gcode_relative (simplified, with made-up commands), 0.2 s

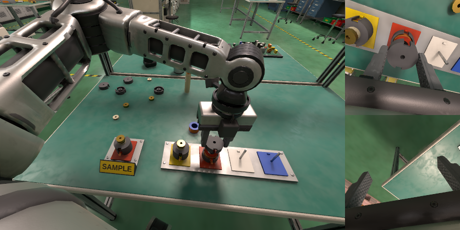R 250 -420 281, 0 1 -100, 20 98 1, 110. L 359 18 86, 0 0 -100, 39 -92 0, 48. Base. Head 24 45. Camera 115 33 401, 65 29 -70, 41 -91 0

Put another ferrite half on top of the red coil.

T2 G91 G1 X0.1 Y0.1 Z-2.2 A0.0 B0.0 C0.0 S43.9
